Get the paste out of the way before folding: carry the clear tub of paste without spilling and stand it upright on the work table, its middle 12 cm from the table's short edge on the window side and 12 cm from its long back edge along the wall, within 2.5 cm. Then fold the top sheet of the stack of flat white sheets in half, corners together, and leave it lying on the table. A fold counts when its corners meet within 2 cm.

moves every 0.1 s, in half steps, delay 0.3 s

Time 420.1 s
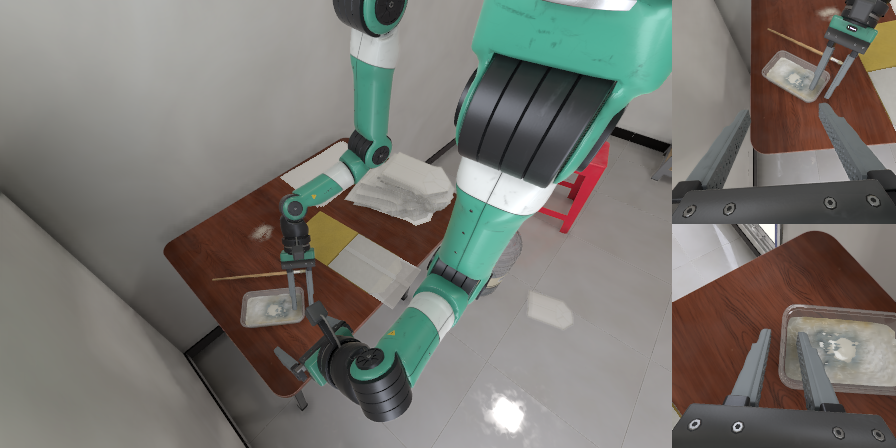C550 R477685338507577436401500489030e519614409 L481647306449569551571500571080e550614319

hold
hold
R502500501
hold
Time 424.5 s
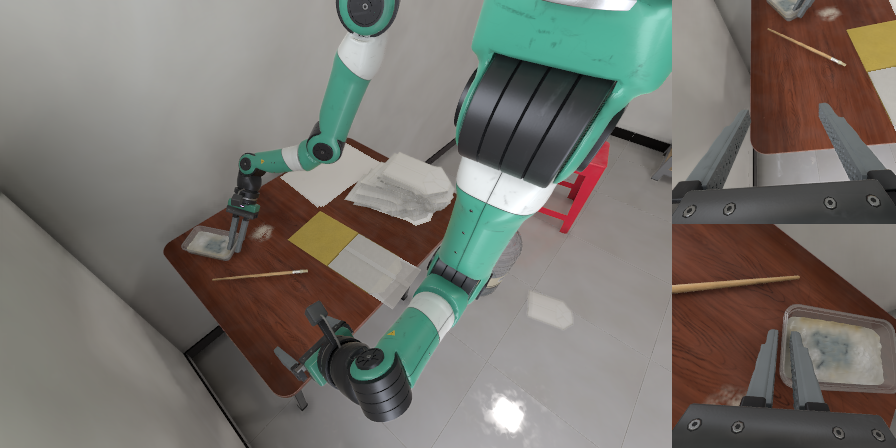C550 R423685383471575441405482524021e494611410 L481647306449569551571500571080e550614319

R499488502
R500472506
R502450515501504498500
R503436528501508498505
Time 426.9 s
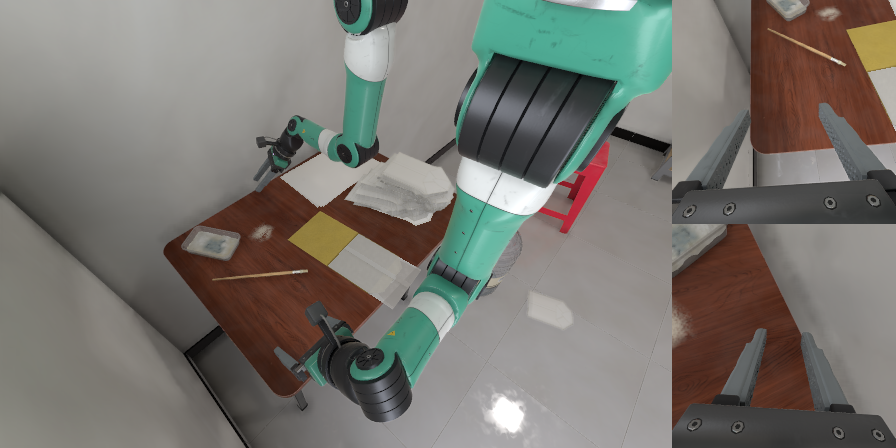C550 R432675445434575490474490596040e512615409 L481647306449569551571500570080e550614319

R561498576497546503500
R564496573497546503500
R569496568497546503500
R571494566497548503500
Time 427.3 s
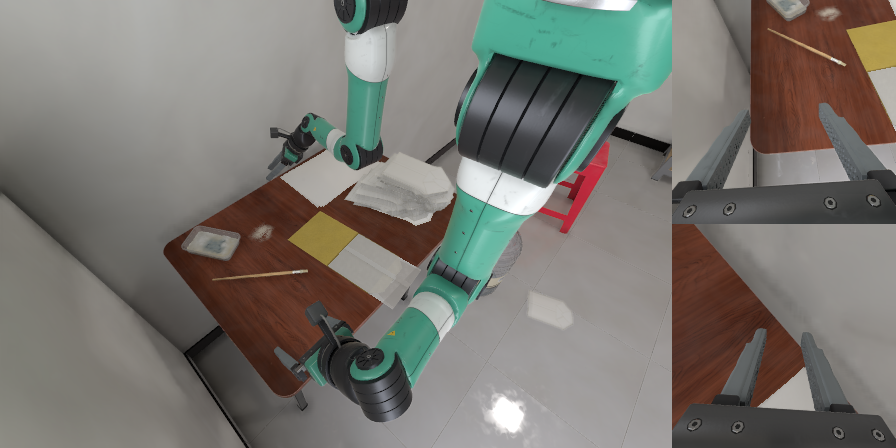C550 R440675459433574507502492600040e514615406 L481647306449569551571500570080e550614319

R577496562497548503500
R577494560499548504500
R580494556498548506500
R581494554498548506500
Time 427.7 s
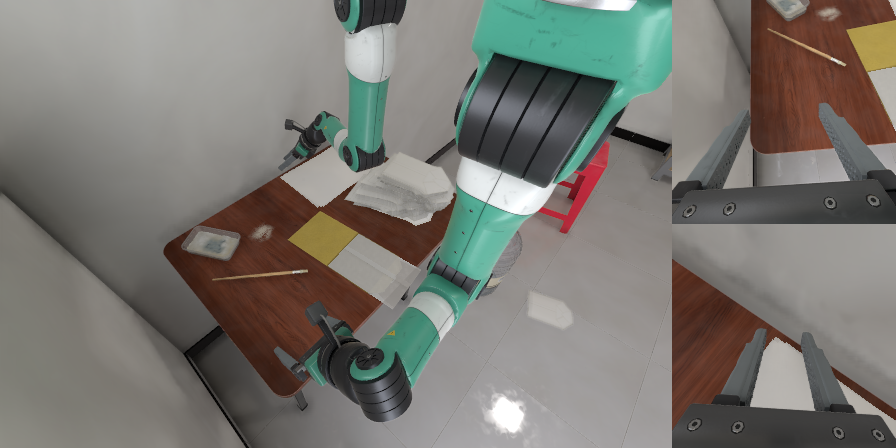C550 R452674471435572523528495596040e516615404 L481647306449569551571500570080e550614319

R584494551498546506500
R582492549499544504500
R569494537499538504500
R551496528499528502500
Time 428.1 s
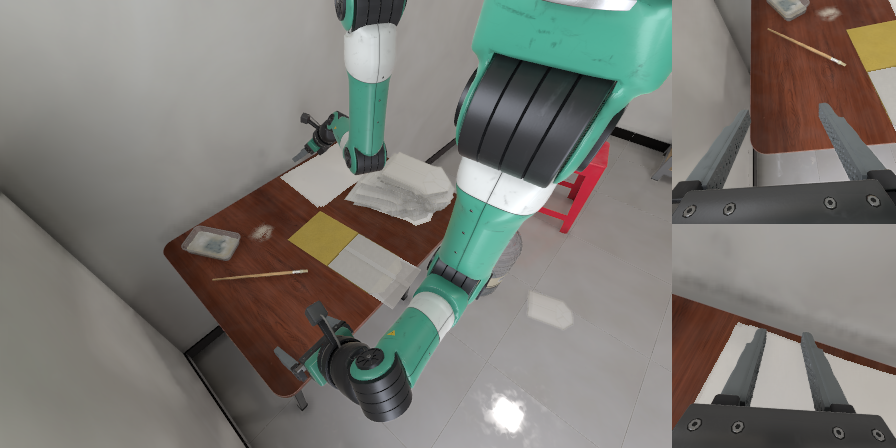C550 R465673481441571539554498584040e516614400 L481647306449569551571500571080e550614319

R529498516501516502500
hold
hold
hold
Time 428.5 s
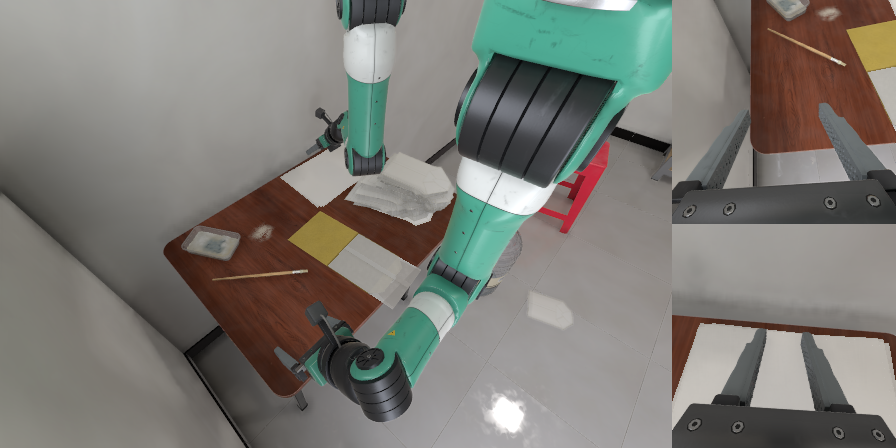C550 R477672488450570551571500570040e516614398 L481647306449569551571500571080e550614319

hold
R497508503
R492520508
R484540521
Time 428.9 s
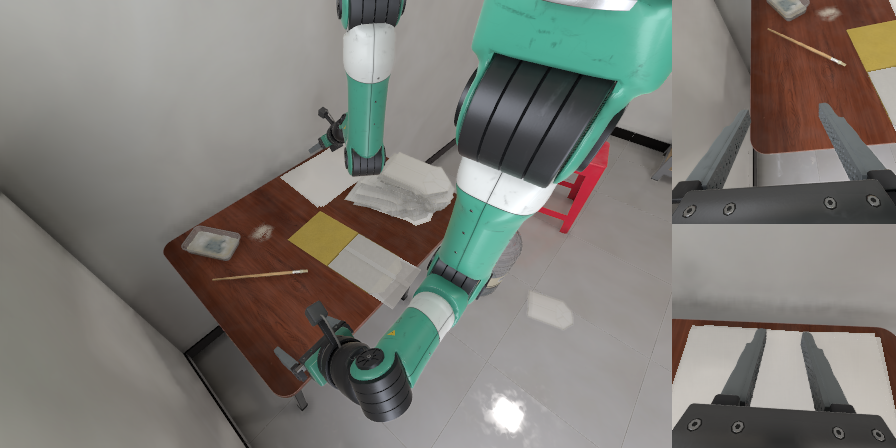C550 R478672489451569553573500568040e516614398 L481647306449569551571500571080e550614319

R478556527
R478560527
R481552524
R488540515
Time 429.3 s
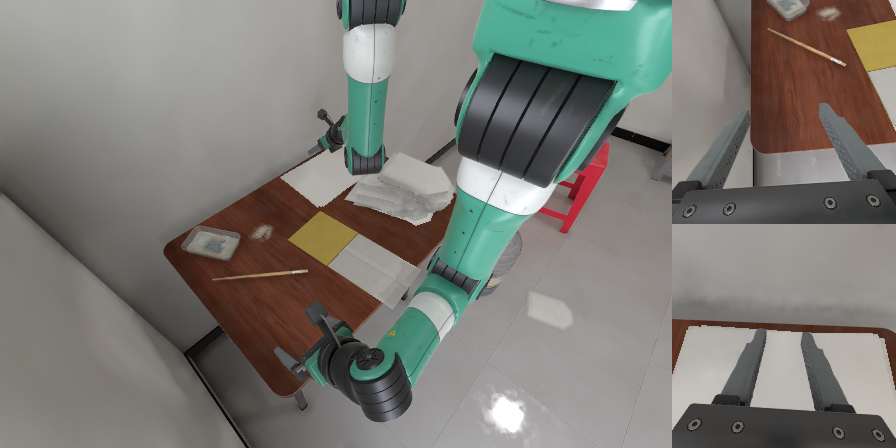C550 R477675491451569553573500568040e516614400 L481647306449569551571500571080e550614319

R494532509
R497526503
R500522500
hold
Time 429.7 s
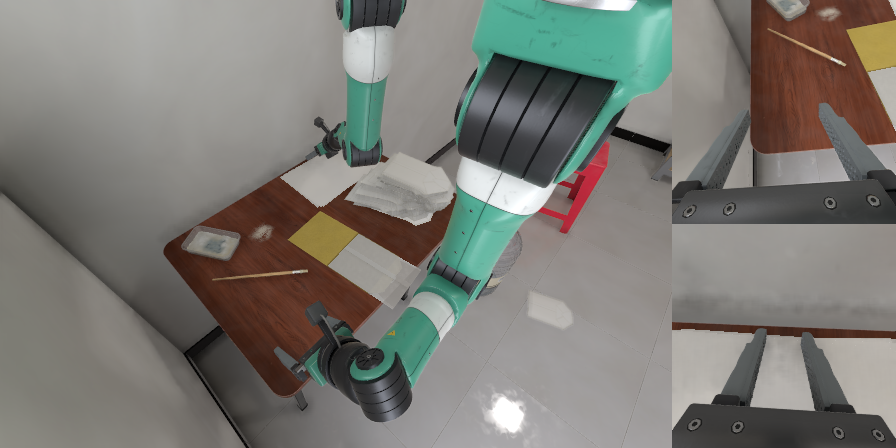C550 R474684495451569553573500568040e514615408 L481647306449569551571500570080e550614319

hold
hold
R501506498
hold
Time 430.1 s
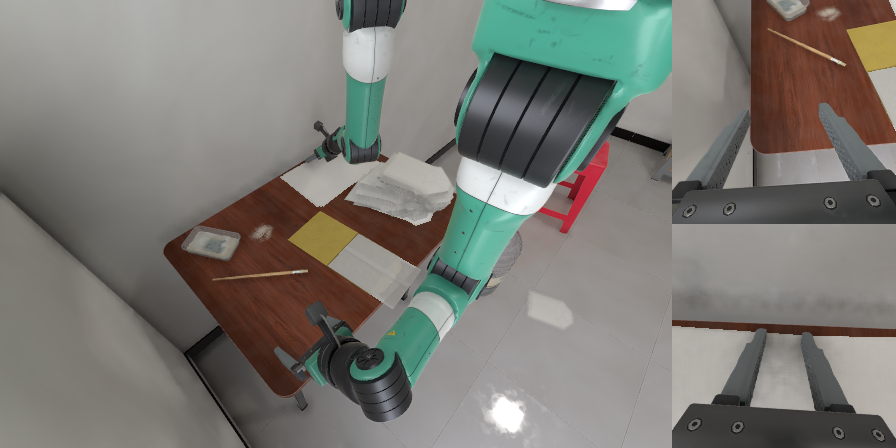C550 R473687495451569553573500568040e514614410 L481647306449569551571500571080e550614319

hold
hold
R501504498498500499490
R501504498498500499490
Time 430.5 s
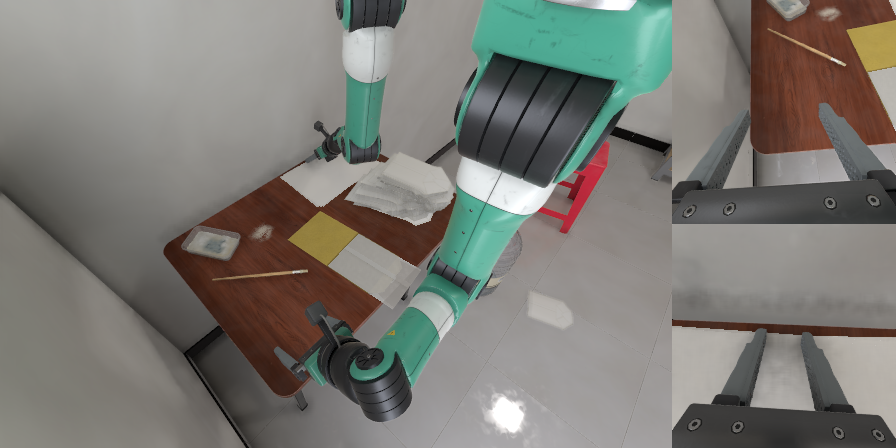C550 R473687495450569553573500568040e514614410 L481647306449569551571500571080e550614319

R501504498499500498490
hold
hold
R501504498498500499500
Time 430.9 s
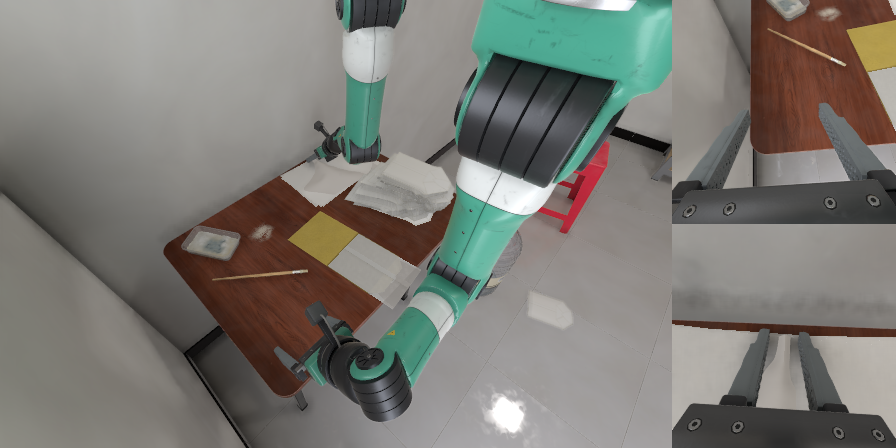C550 R474687496450569553573500568031e514615410 L481647306449569551571500571080e550614319

hold
R501504498498500499490
R499504498500500500490
R499504496500500500503
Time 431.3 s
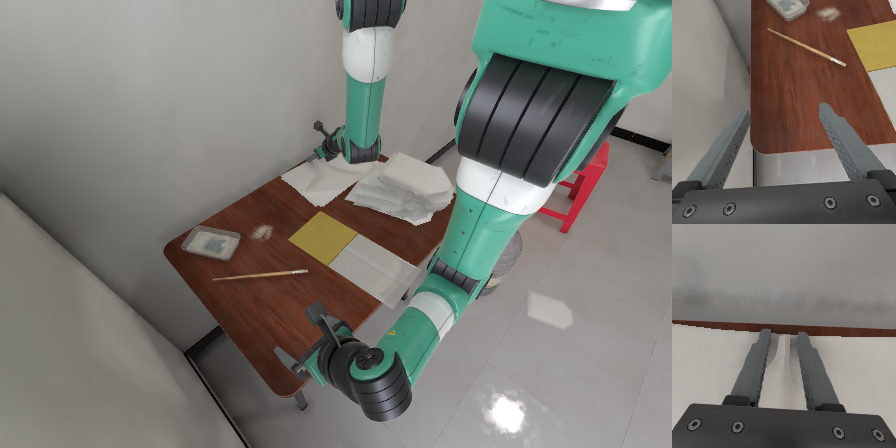C550 R474687496451569553573500568030e514615410 L481647306449569551571500571080e550614319

hold
hold
hold
R501504496498500499490
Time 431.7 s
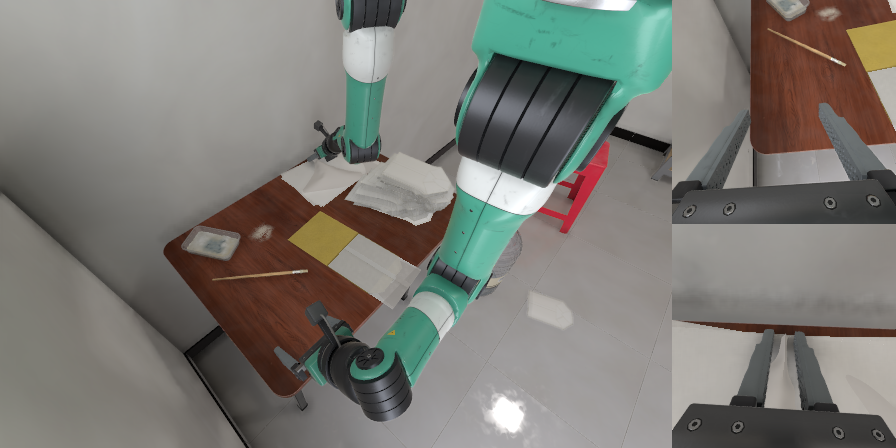C550 R473687496451569553573500568024e514615410 L481647306449569551571500571080e550614319

R501504496498500499490
R501504496498500499490
R501504496498498499492
hold
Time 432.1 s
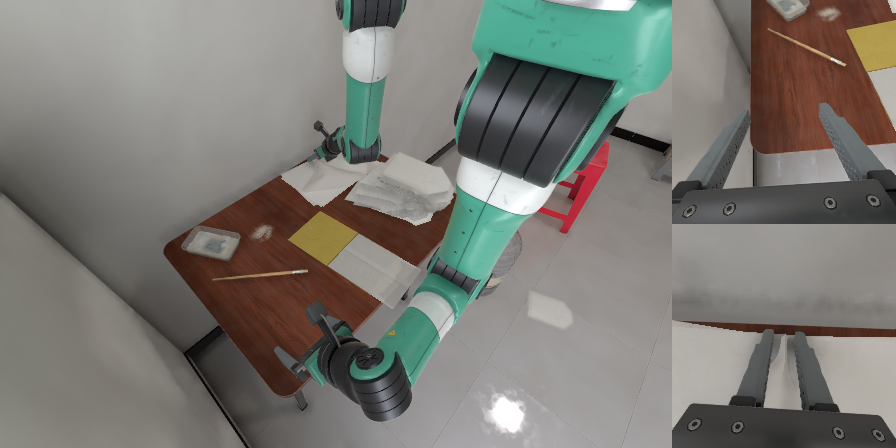C550 R473687496451569553573500568024e514615410 L481647306449569551571500571080e550614319

R499504498498500499509
hold
hold
R501504496
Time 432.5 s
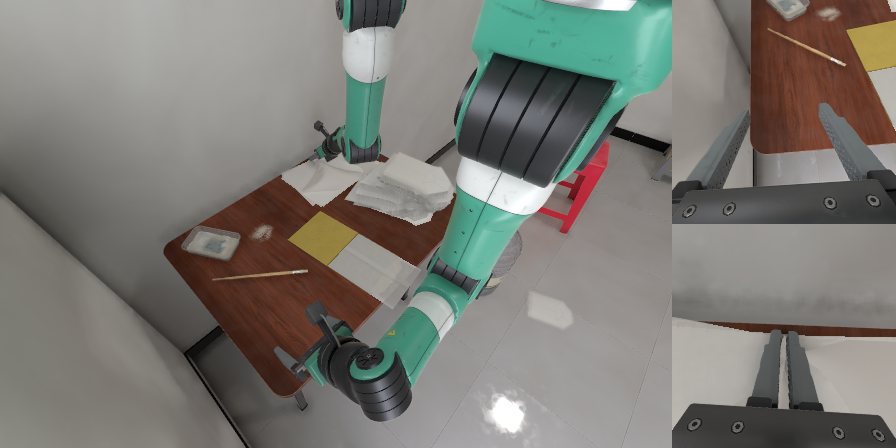C550 R474687496451569553573500568007e514615410 L481647306449569551571500571080e550614319

hold
R501504496500498500492
R501504498498498499492
R501504498499500498492
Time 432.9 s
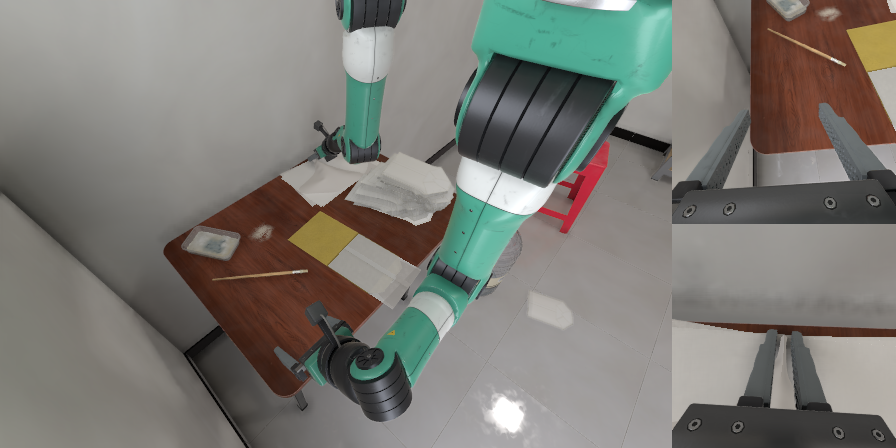C550 R473687496451569553574500568016e514615411 L481647306449569551571500571080e550614319

hold
R499504496500500500495
hold
hold
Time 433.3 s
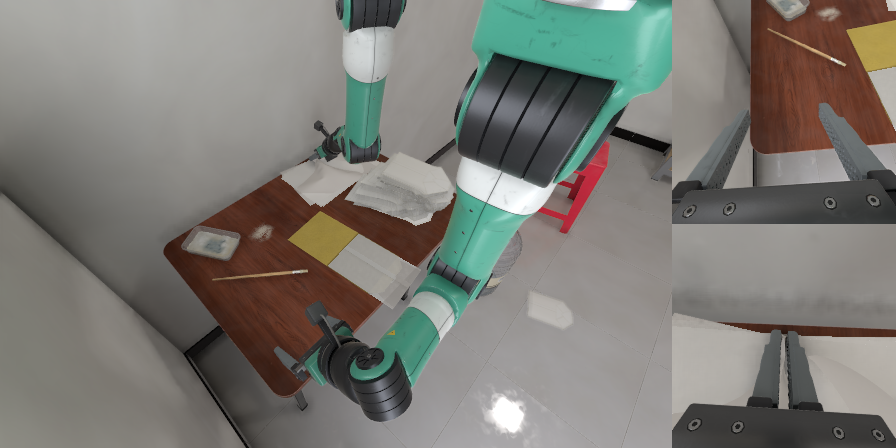C550 R474687496451569553573500568007e514614411 L481647306449569551571500571080e550614319

hold
hold
hold
hold
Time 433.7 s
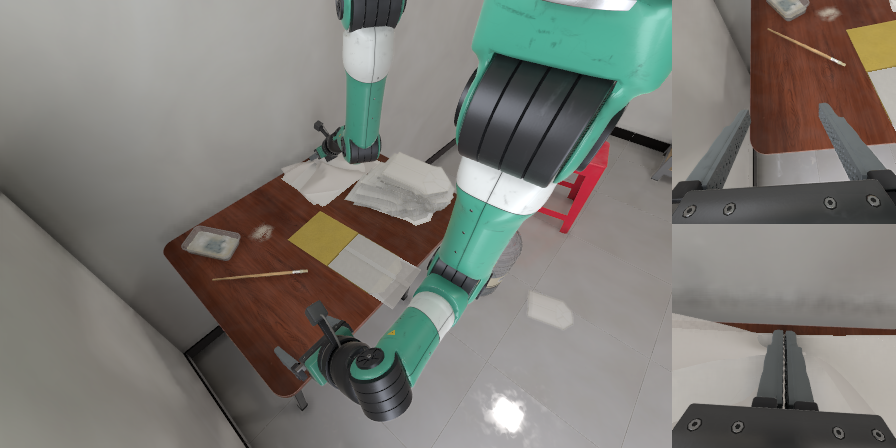C550 R474687496451569553573500568002e514615410 L481647306449569551571500571080e550614319

hold
hold
hold
R499494496
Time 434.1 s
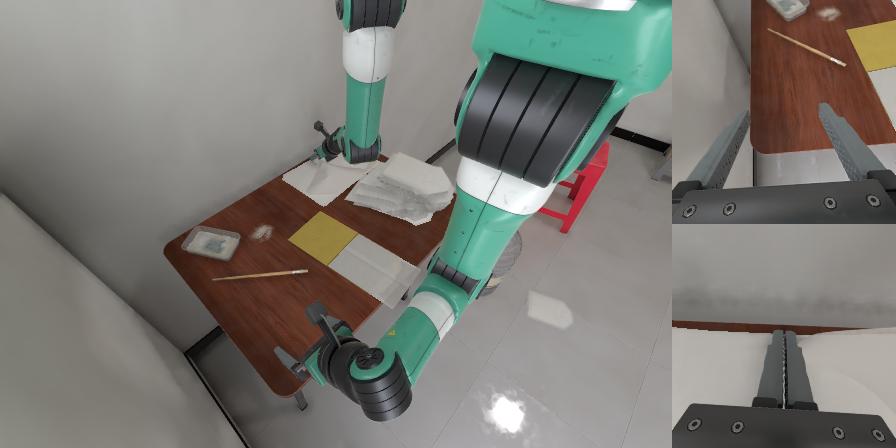C550 R473687496451569553573500568002e514615410 L481647306449569551571500571080e550614319

R499480496
R501454498
R500430500
R502412501
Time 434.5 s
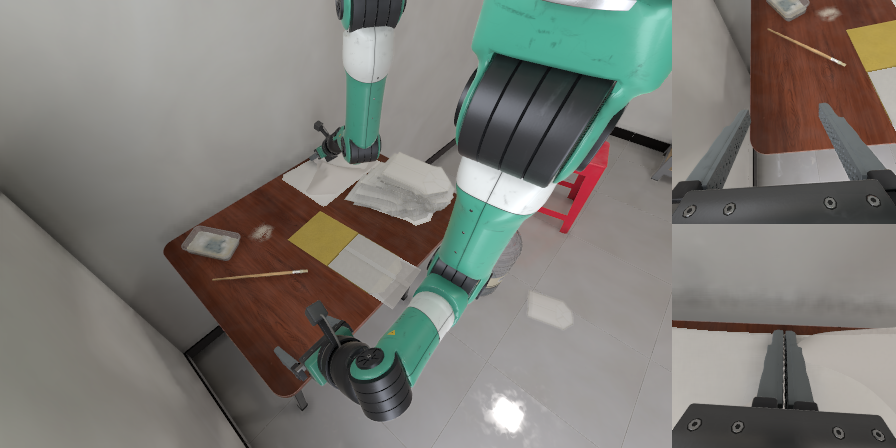C550 R473687495451569553573500568002e514615410 L481647306449569551571500571080e550614319

R500404500
R500400500
R499398502500500500500
R500402500
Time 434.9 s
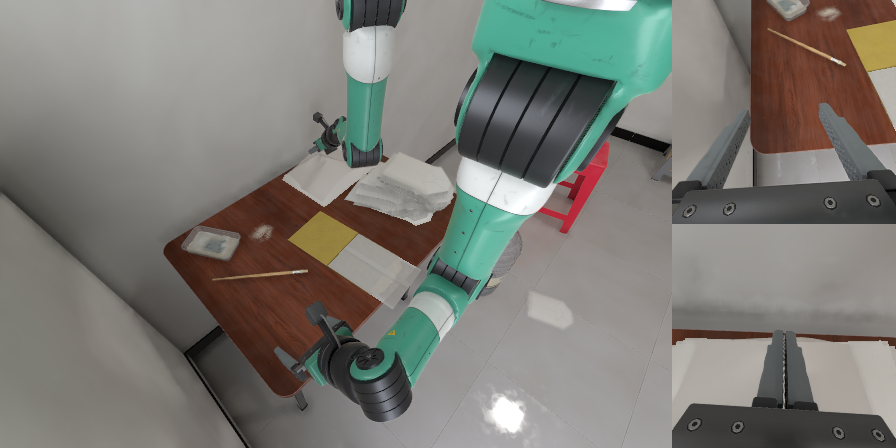C550 R473677495451569553573500568002e515615406 L481647306449569551571500571080e550614319

R499410502
R500430500
R500450500
R500472500
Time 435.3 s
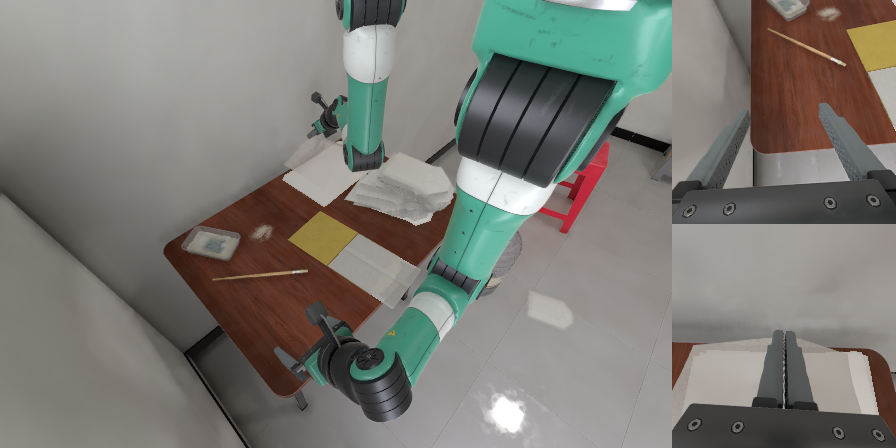C550 R474660495451569553573500568002e515615403 L481647306449569551571500571080e550614319

hold
hold
hold
hold
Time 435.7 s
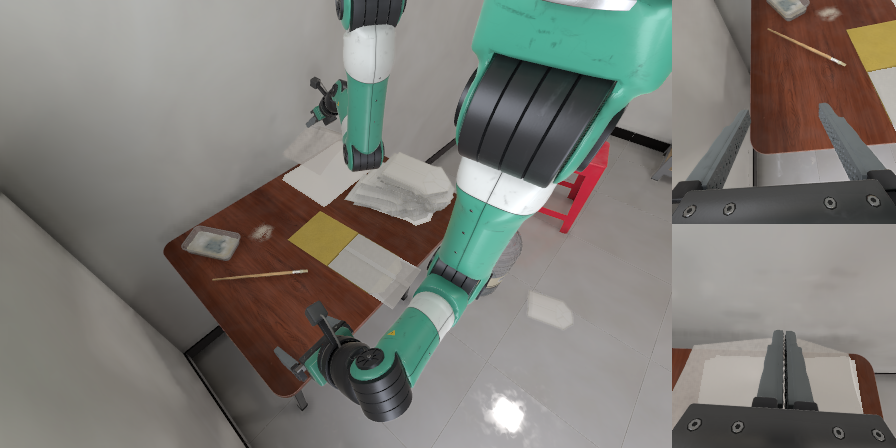C550 R474651495451569553573500568002e515615403 L481647306449569551571500571080e550614319

hold
hold
hold
hold
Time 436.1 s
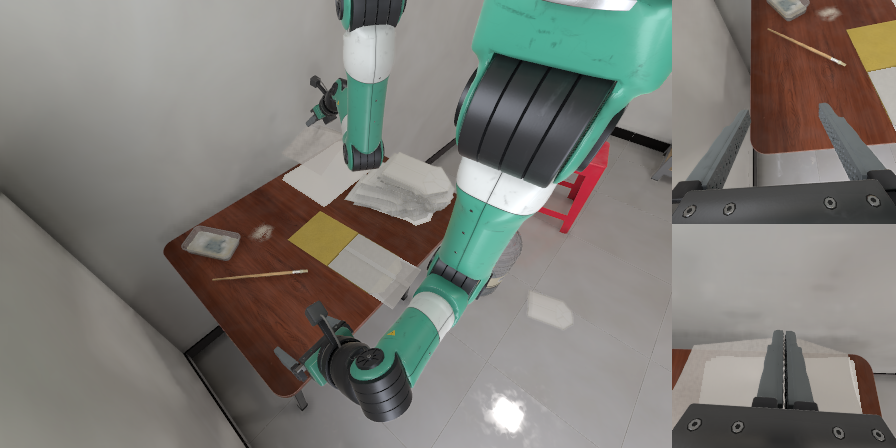C550 R474650495451569553573500568002e515615404 L481647306449569551571500571080e550614319

R490500489498494499500
R478502475498488499500
R458504448499476498500
R439506424499466498500
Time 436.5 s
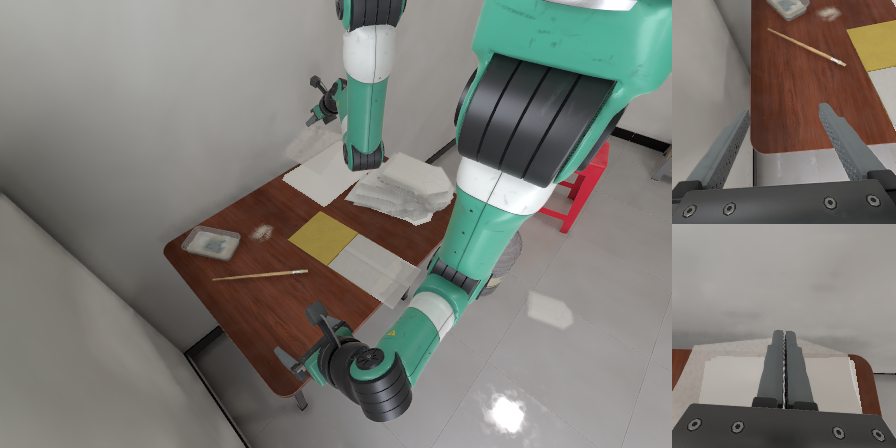C550 R474650495451569553573500568002e515615404 L481647306449569551571500571080e550614319

R428506406497456495500
R422504397497452497500
R421504390497448497500
R424504387497448497500
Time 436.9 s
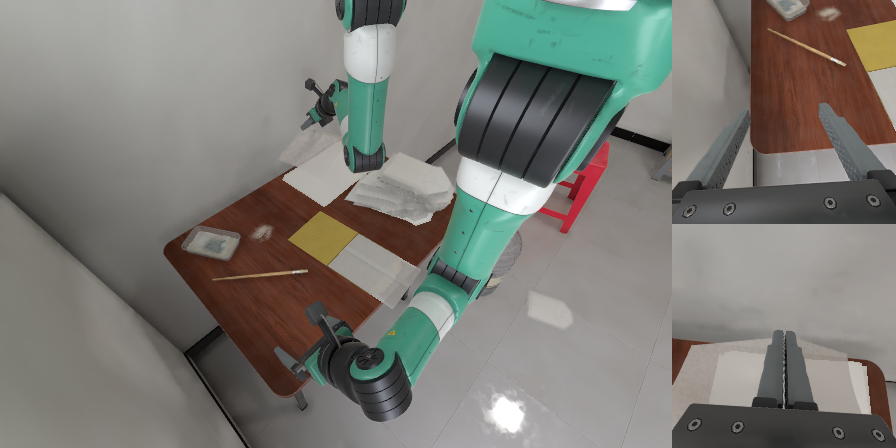C550 R468651488446570547565499576002e516615401 L481647306449569551571500571080e550614319

R427504384497448497500
R430504382497448497500
R434504381497448497500
R437502380497448497500
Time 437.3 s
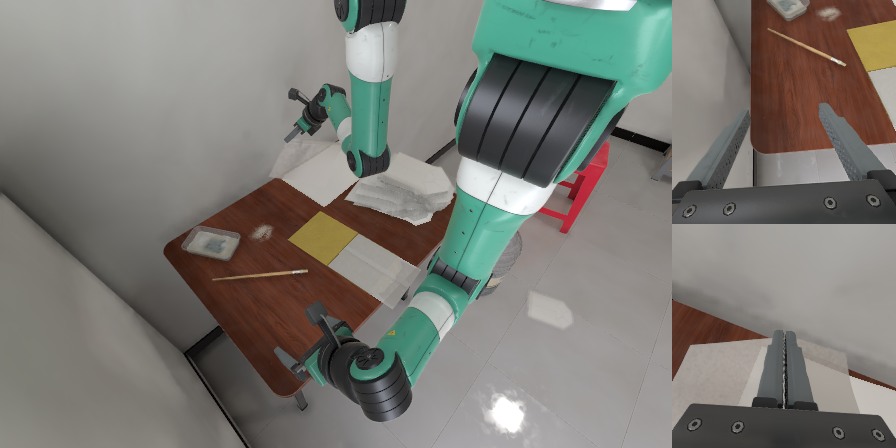C550 R455651470437572529542499591002e518614398 L481647306449569551571500571080e550614319

R440500381499448498500
R444500382499448498500
R448500383499448498500
R450500385499448498500
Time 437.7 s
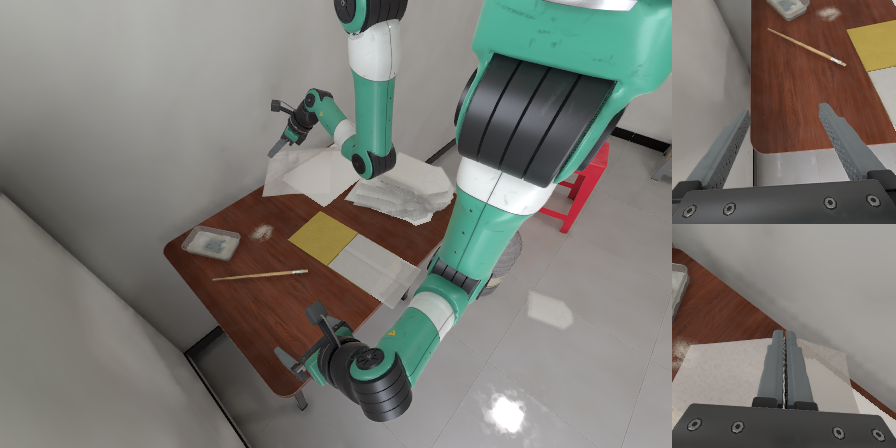C550 R444652451434574509514500599002e521614397 L481647306449569551571500571080e550614319

R451500388498448499500
R455498389498448499500
R461498390496448499500
R465498391499448498500
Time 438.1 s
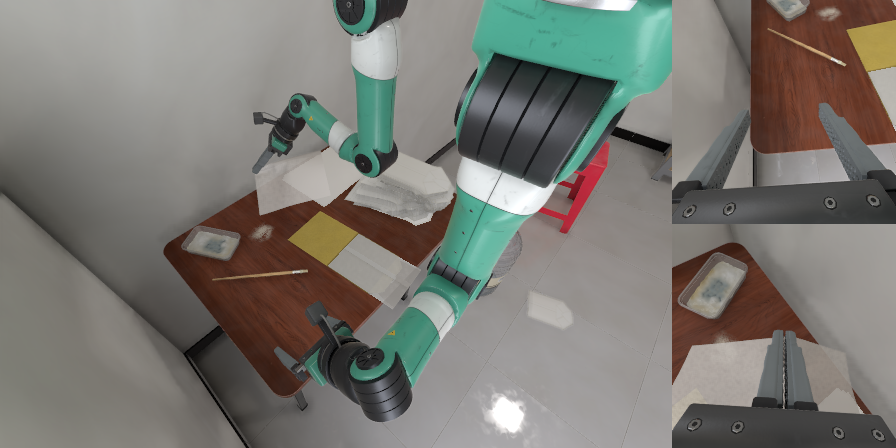C550 R435652431435575490484500599002e522614400 L481647306449569551571500571080e550614319

R470498395498448499500
R474498394498448499500
R482496396498448499500
R485496399498450499500
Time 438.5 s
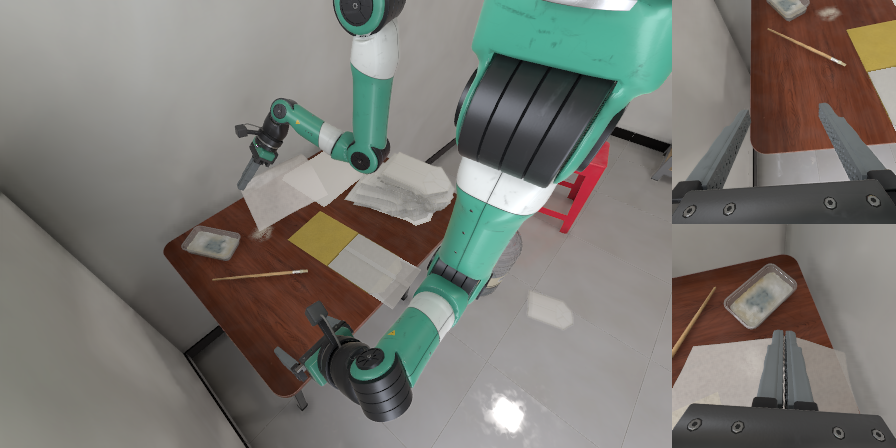C550 R428652413442576471456501590002e517615404 L481647306449569551571500571080e550614319

R492494399498450499500
R497496400498450499500
R506496400498448499500
R511494402498448499500
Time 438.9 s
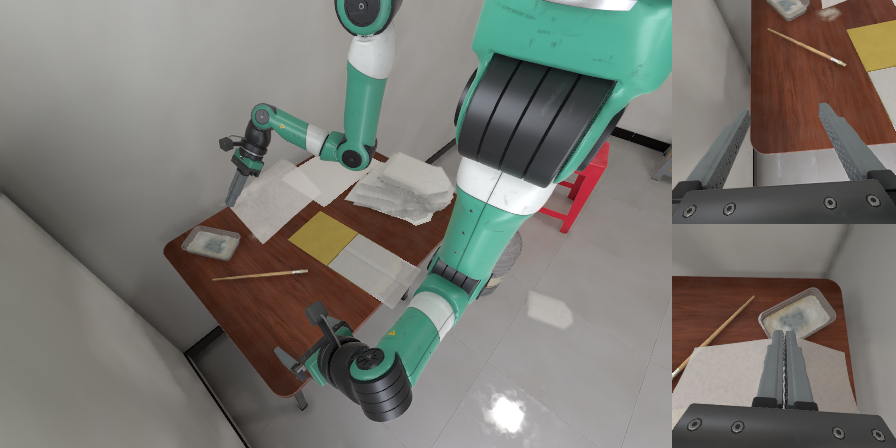C550 R425652395453576455432501573002e511615407 L481647306449569551571500571080e550614319

R519494404496448499500
R524492403496450499500
R531494405496450501500
R537492406498450501500
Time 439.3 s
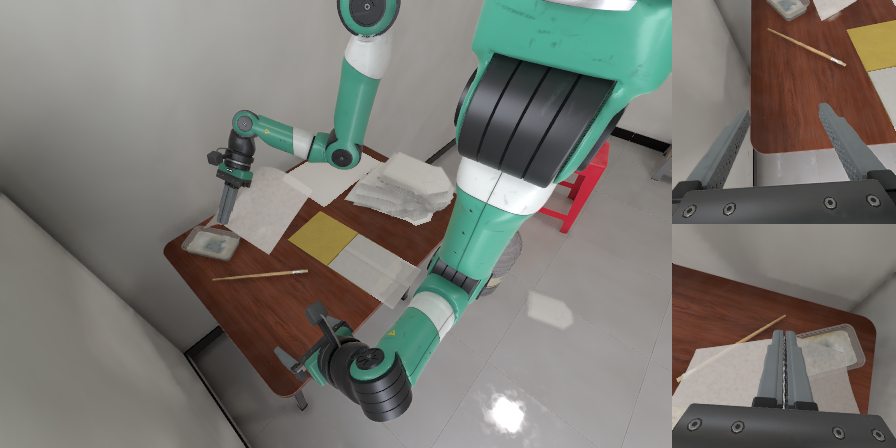C550 R425651378469576443413502550002e503614407 L481647306449569551571500571080e550614319

R543492408498450501500
R549492409496450499500
R553492410496450499500
R560492413496448499500
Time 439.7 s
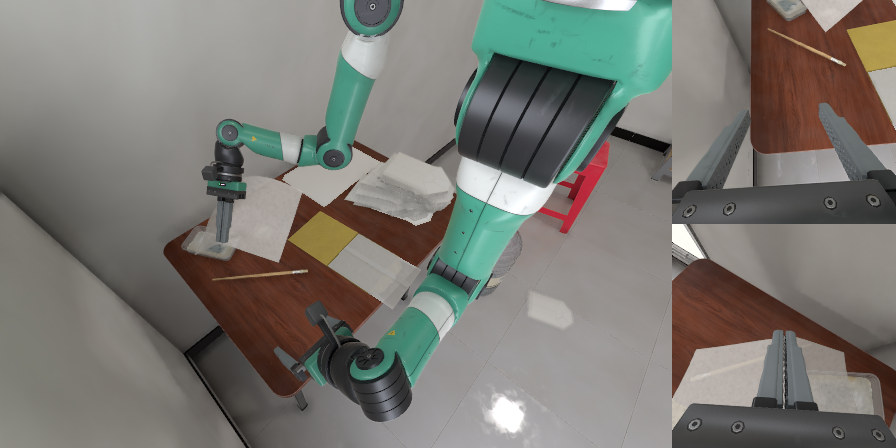C550 R430650362487575435403502523002e497613405 L481647306449569551571500571080e550614319

R566492416496448501500
R571492419496448501500
R574490422494450500500
R580490426494450498500
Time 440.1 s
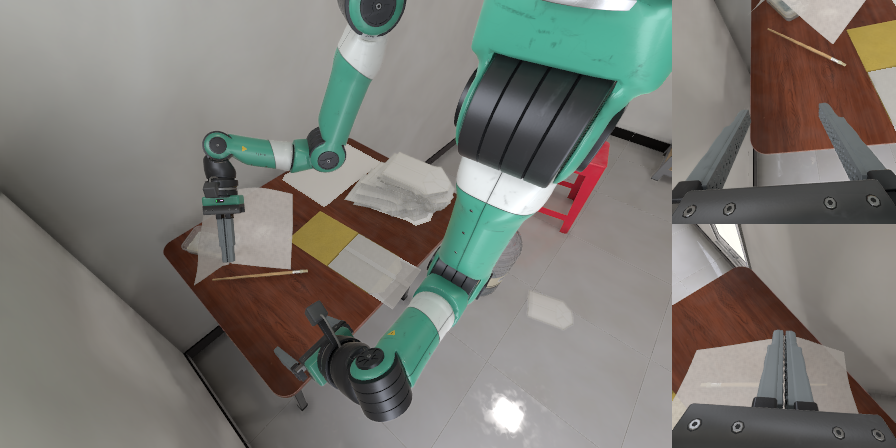C550 R439649347506574433400502494002e492611401 L481647306449569551571500571080e550614319

R585490429494450498500 L498494506503500503500
R589490430494450498500 L497490512508500508500
R592488435494450498500 L497484520513500512500
R589490439496454499500 L496480524517500515500
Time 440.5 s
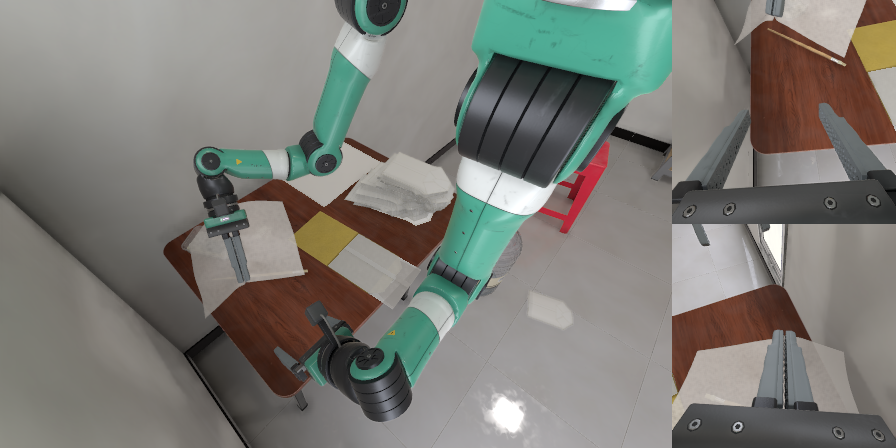C550 R451647333526572436407502465002e490610396 L481647306449569551571500571080e550614319

R573490451496462499500 L496480524517500515500
R553494464496472499500 L497482520515500514500
R530496481 L496488514
R512498493498492499500
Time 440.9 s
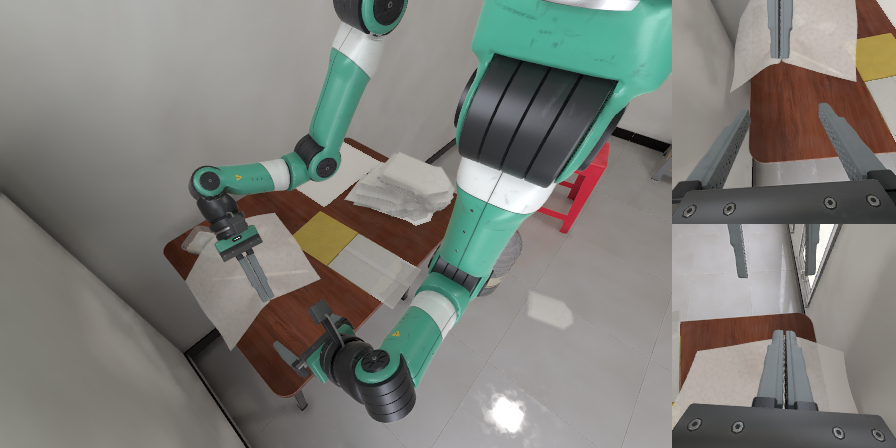C550 R466646322543571444420501439002e489608389 L480645309445563555571500571080e551614320

hold
hold
hold
hold
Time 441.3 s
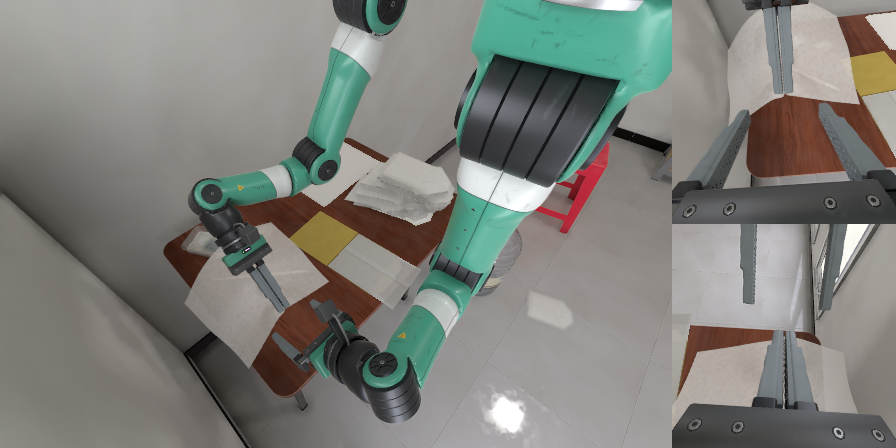C550 R474645318550569449429500430002e489607386 L479643311442556559571500571080e552613322

hold
L494502507500498500500
L486502515502494501500
L470504529501488502500
L456504540503484503500
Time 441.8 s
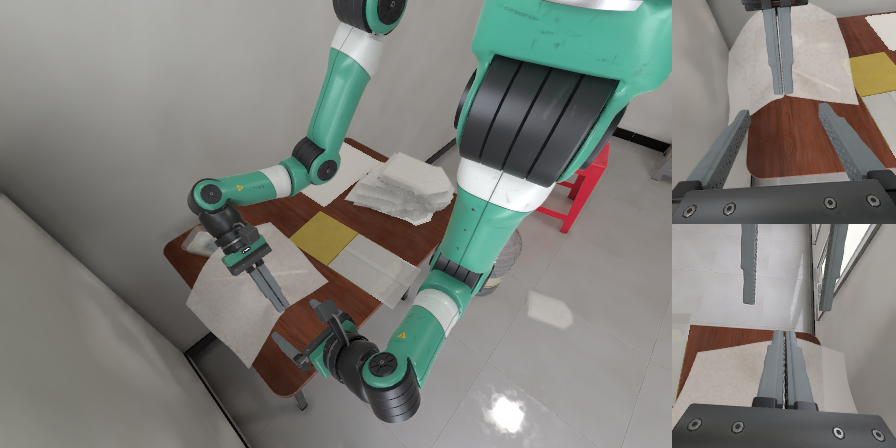C550 R473645318551569449429500430002e488607386 L479643312442556559571500571080e552613322

L448506548503480505500
L448510548503480505500
L459522539503484505500
L472534526505490505500
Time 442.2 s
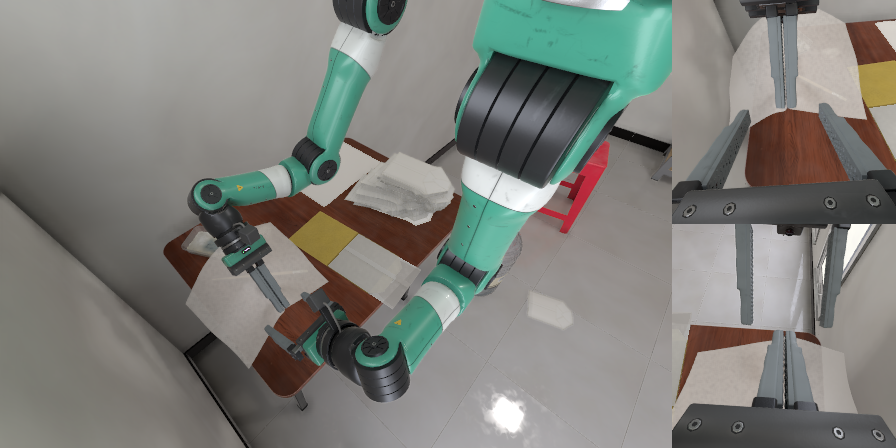C550 R473645318551569449429500430002e488607386 L474643316437555555566500575080e555613323

L487538511505494505500
L495536505503498505475
L498534501
L498534499501500502460
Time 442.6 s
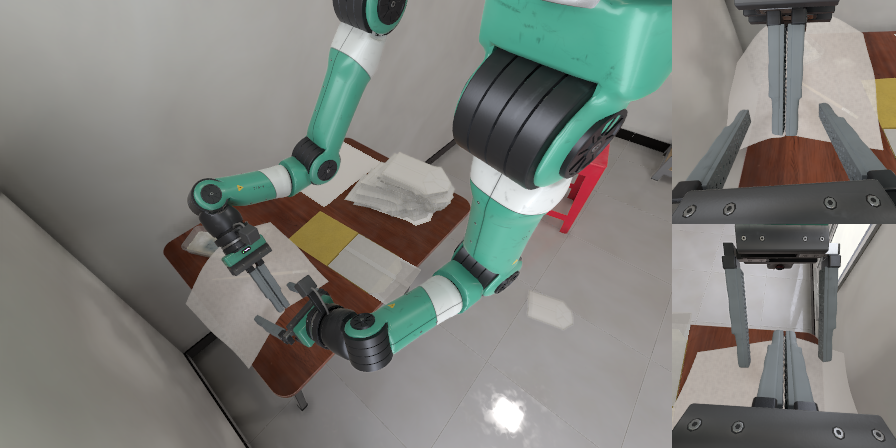C550 R473645318551569449429500430002e488607386 L467647323432552551560500580080e561612321

L500532500500500500490
L500528500500500500490
L500520500500500500490
L500510500500500500490
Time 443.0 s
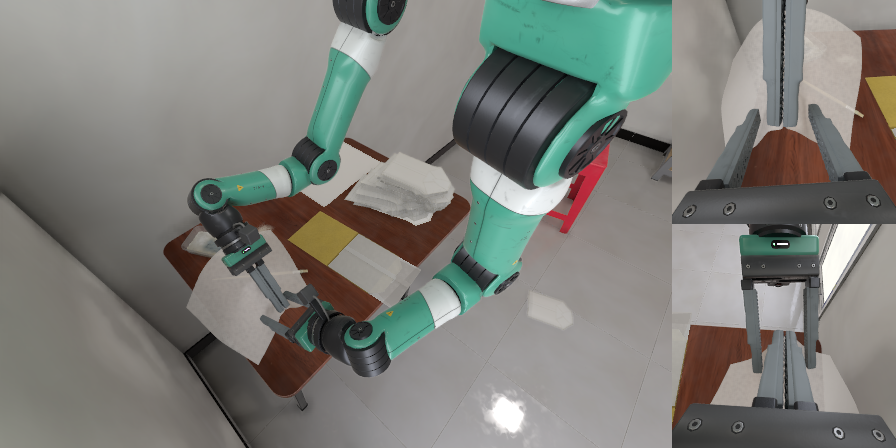C550 R473645318551569449429500430002e488607386 L467653323430550552559500580049e561612321

L500502500500500500497
L500500500
hold
hold
